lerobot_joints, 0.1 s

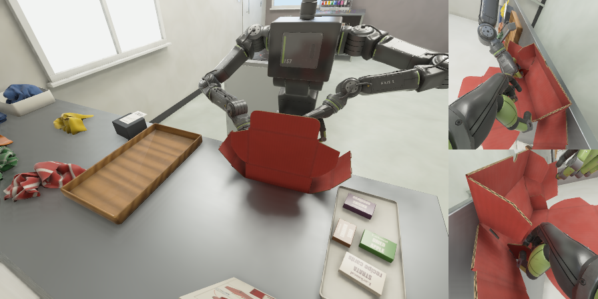R joints 50 33 -64 93 54 -44 -47, 561 -62 892, 59 -5 -81, 5 100 -2, 0, tips 17 36 106, 19 50 107, 7 45 62, -10 42 56, -22 41 51. L joints 78 56 -95 126 42 -40 -4, 457 115 970, 57 8 -82, -16 99 -1, 33, tips 15 -14 112, 15 -80 113, 6 -44 74, -10 -40 66, -21 -39 59. Torso joints 469. Base. Camera 1168 131 1450, -71 -36 -60, -41 91 -6
{"right_j1.pos": 50.0, "right_j2.pos": 32.9, "right_j3.pos": -63.8, "right_j4.pos": 93.2, "right_j5.pos": 54.0, "right_j6.pos": -44.4, "right_j7.pos": -46.9, "right_grip.pos": 0, "right_thumb_x.pos": 17.3, "right_thumb_y.pos": 35.7, "right_thumb_z.pos": 106.2, "right_index_x.pos": 19.4, "right_index_y.pos": 49.8, "right_index_z.pos": 107.4, "right_middle_x.pos": 6.6, "right_middle_y.pos": 45.4, "right_middle_z.pos": 61.6, "right_ring_x.pos": -10.0, "right_ring_y.pos": 42.2, "right_ring_z.pos": 56.1, "right_little_x.pos": -21.6, "right_little_y.pos": 41.4, "right_little_z.pos": 50.9, "left_j1.pos": 77.6, "left_j2.pos": 56.1, "left_j3.pos": -95.0, "left_j4.pos": 126.0, "left_j5.pos": 42.3, "left_j6.pos": -40.4, "left_j7.pos": -4.3, "left_grip.pos": 34, "left_thumb_x.pos": 15.4, "left_thumb_y.pos": -14.1, "left_thumb_z.pos": 111.7, "left_index_x.pos": 15.3, "left_index_y.pos": -79.9, "left_index_z.pos": 112.9, "left_middle_x.pos": 6.0, "left_middle_y.pos": -43.6, "left_middle_z.pos": 74.3, "left_ring_x.pos": -10.1, "left_ring_y.pos": -40.4, "left_ring_z.pos": 65.8, "left_little_x.pos": -21.0, "left_little_y.pos": -39.4, "left_little_z.pos": 59.3, "t1.pos": 468.9, "forward.pos": 0.0, "left.pos": 0.0, "turn_left.pos": 0.0}

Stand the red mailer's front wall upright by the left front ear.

{"right_j1.pos": 49.9, "right_j2.pos": 32.6, "right_j3.pos": -64.1, "right_j4.pos": 91.9, "right_j5.pos": 54.5, "right_j6.pos": -44.1, "right_j7.pos": -47.5, "right_grip.pos": 0, "right_thumb_x.pos": 19.5, "right_thumb_y.pos": 50.8, "right_thumb_z.pos": 97.4, "right_index_x.pos": 22.7, "right_index_y.pos": 36.4, "right_index_z.pos": 97.5, "right_middle_x.pos": 6.5, "right_middle_y.pos": 44.8, "right_middle_z.pos": 63.0, "right_ring_x.pos": -10.1, "right_ring_y.pos": 42.4, "right_ring_z.pos": 55.8, "right_little_x.pos": -21.1, "right_little_y.pos": 41.2, "right_little_z.pos": 51.5, "left_j1.pos": 69.2, "left_j2.pos": 62.7, "left_j3.pos": -93.2, "left_j4.pos": 132.8, "left_j5.pos": 23.1, "left_j6.pos": -38.6, "left_j7.pos": -0.2, "left_grip.pos": 29, "left_thumb_x.pos": 16.2, "left_thumb_y.pos": -17.3, "left_thumb_z.pos": 106.4, "left_index_x.pos": 16.1, "left_index_y.pos": -77.3, "left_index_z.pos": 107.6, "left_middle_x.pos": 6.0, "left_middle_y.pos": -43.7, "left_middle_z.pos": 74.7, "left_ring_x.pos": -10.7, "left_ring_y.pos": -40.4, "left_ring_z.pos": 66.2, "left_little_x.pos": -20.6, "left_little_y.pos": -39.4, "left_little_z.pos": 58.9, "t1.pos": 468.7, "forward.pos": 0.0, "left.pos": 0.0, "turn_left.pos": 0.0}
